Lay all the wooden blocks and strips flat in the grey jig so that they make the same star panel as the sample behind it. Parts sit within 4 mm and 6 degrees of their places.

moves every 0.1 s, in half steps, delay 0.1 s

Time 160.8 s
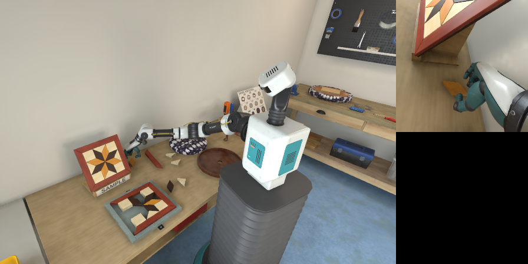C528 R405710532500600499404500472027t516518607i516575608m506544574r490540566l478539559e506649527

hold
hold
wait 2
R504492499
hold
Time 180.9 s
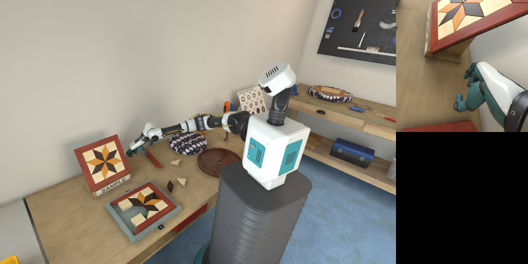C528 R414703531500600507405502469027t516518607i516576608m506544574r490540566l478540560e516639542

R501480520492482499500
R503486508
hold
hold
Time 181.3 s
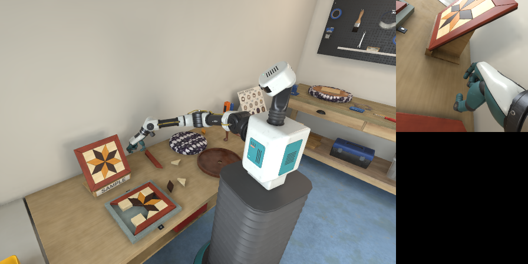C528 R413700536500600500410500456027t516518607i516576608m506544574r490540566l478540560e512635542

hold
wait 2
R506496497
hold
hold
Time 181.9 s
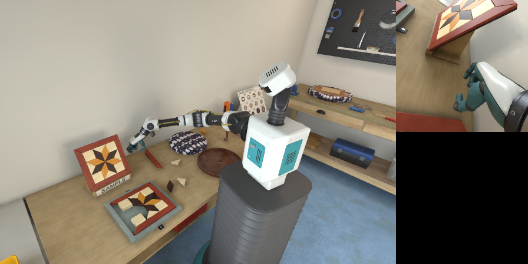C528 R413700536500600500410500456027t516518607i516576608m506544574r490540566l478540560e513634542

hold
B497499499
B489497496
B479494492
B469491489
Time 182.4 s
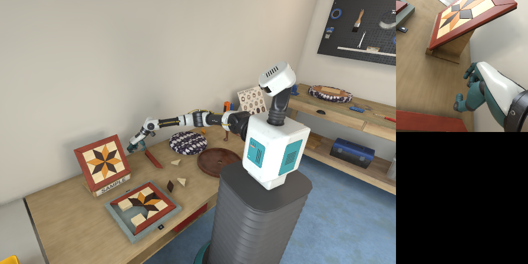C528 R414700538500600501410500457027t516518607i516576608m506544574r490540566l478540560e514634544

B461489486
B453487483
B449486481
B447485480
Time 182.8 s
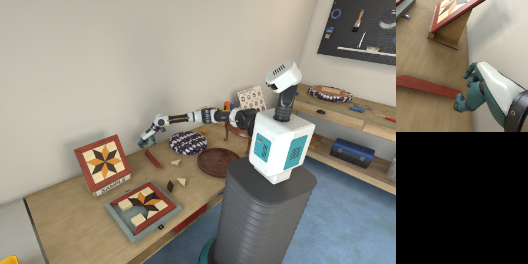C528 R429700556500600500408500460027t516518607i516576608m506544574r490540566l478540560e529634558

B448485480
B450486482
B454487483
B460489485
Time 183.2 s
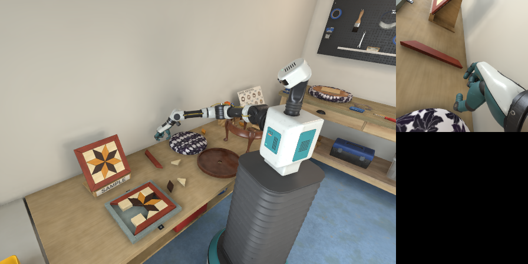C528 R452700580500600500406500465027t516518607i516576608m506544574r490540566l478540560e551634576

B469492488
B478494492
B488496496
B495498498
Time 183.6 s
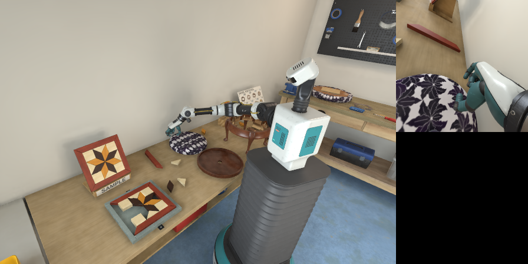C528 R467699595500600500405500469027t516518607i516576608m506544574r490540566l478540560e566634587

B493497497
B485494495
B476490492
B469486489
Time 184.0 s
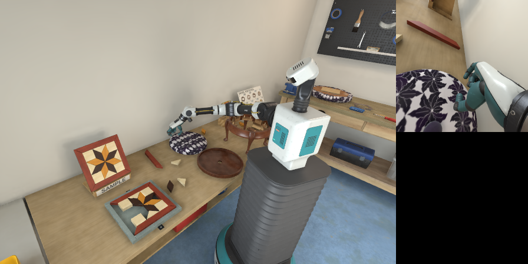C528 R470700598500600501405501470027t516518607i516576608m506544574r490540566l478540560e570634591

B463483486
B459482485
B455481484
B454481484
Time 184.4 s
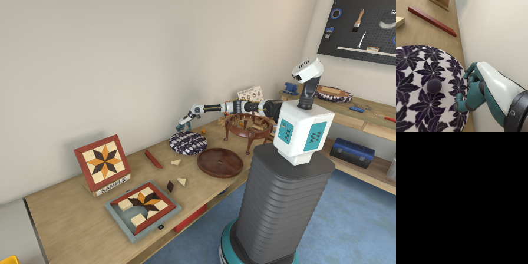C528 R486700617500600500404500473027t516518607i516576608m506544574r490540566l478540560e586634604

B454480483
B456481484
B459482485
B464485487
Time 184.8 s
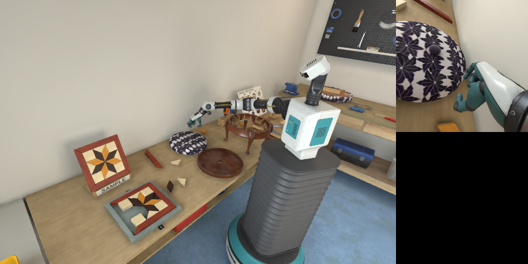C528 R508700637500600500403500478027t516518607i516576608m506544574r490540566l478540560e606634620

B470487489
B476490491
B484493494
hold
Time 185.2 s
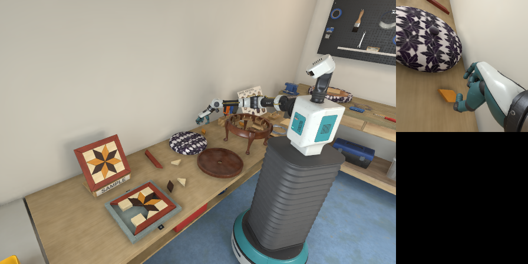C528 R523700651500600500402500481027t516518607i516576608m506544574r490540566l478540560e621634631

hold
hold
hold
hold
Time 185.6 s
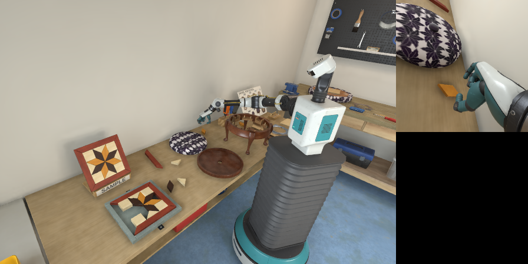C528 R525700652500600500402500481027t516518607i516576608m506544574r490540566l478540560e623634632

hold
hold
hold
hold
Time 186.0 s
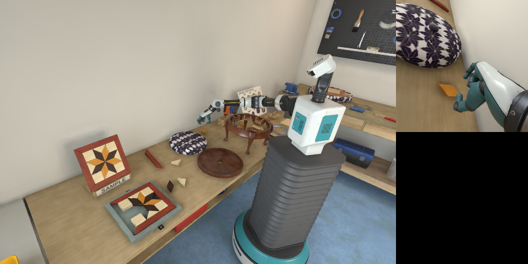C528 R525700653500600500402500481027t516518607i516576608m506544574r490540566l478540560e623634632

R503506497
R505520497
R507542497
R505552497
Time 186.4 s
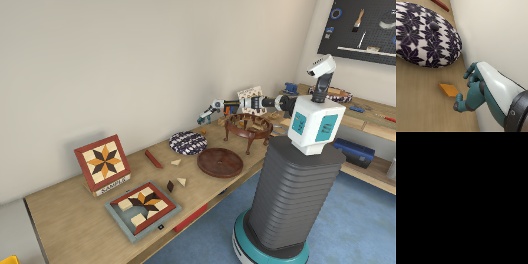C528 R525702652500600500402500481027t516518607i516576608m506544574r490540566l478540560e622636631

R505538496
R503514497
hold
hold
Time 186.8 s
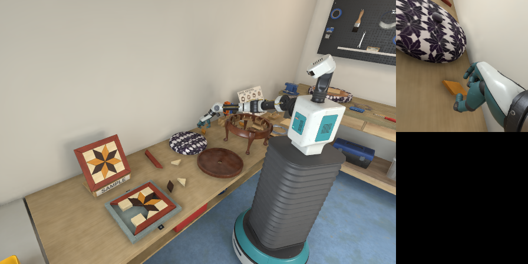C528 R525710652500600500402500481027t516518607i516576608m506544574r490540566l478540560e621642628

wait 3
R502494499
hold
R502494499
hold
hold
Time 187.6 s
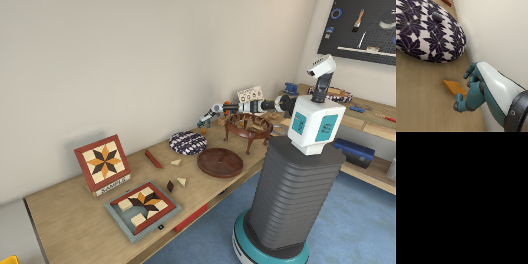C528 R525709653500600500402500481027t516518607i516576608m506544574r490540566l478540560e621642628

R503514497
R503530497
R504536494
R503524497t501505500i501495500
R503512497
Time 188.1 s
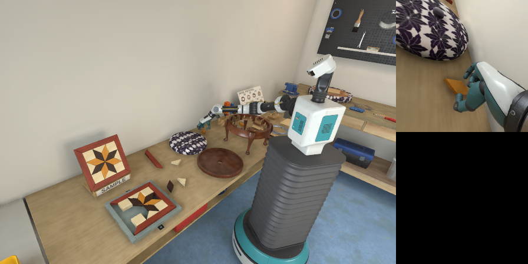C528 R525715652500600500402500481027t516518607i516576608m506544574r490540566l478540560e619646625

Ri500495500
Ri500495500
R504496498t500497500i500499500
Rt499500499i500497499m500500499r500500499l500500499
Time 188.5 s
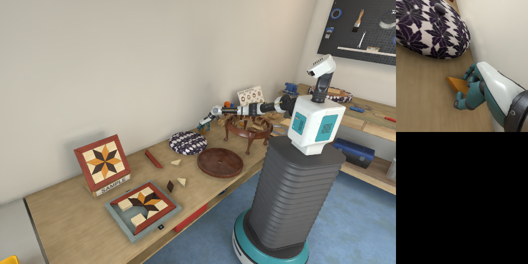C528 R525717652500600500402500481021t517522607i517571608m506544574r490540566l478540560e618647624

Rt500504498i501496497m500500497r500500497l500500497
Rt500503499i501497498l501500497
Rt500505499i501494498m500500497r500500497
R503492497i501493498m500500497r500500497l501501498
